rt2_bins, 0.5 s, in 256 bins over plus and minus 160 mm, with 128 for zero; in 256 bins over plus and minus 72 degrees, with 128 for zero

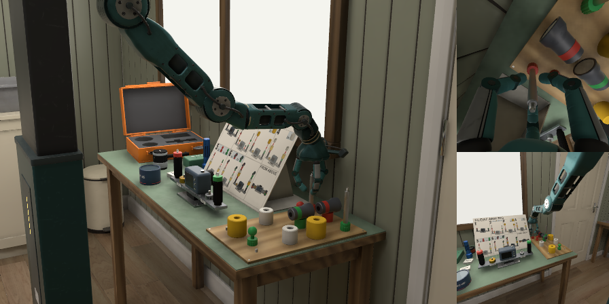R 638 -20 77, 0 0 -100, -99 -17 0, 26, tips 0 -22 152, 18 10 152, -18 11 153. Base. Camera -346 -1297 635, 46 85 -27, 88 -48 0

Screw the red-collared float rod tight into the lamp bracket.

0 128 128 126 128 128 128 220 128 131 127 125 126 128 131 125 128 128 128 128
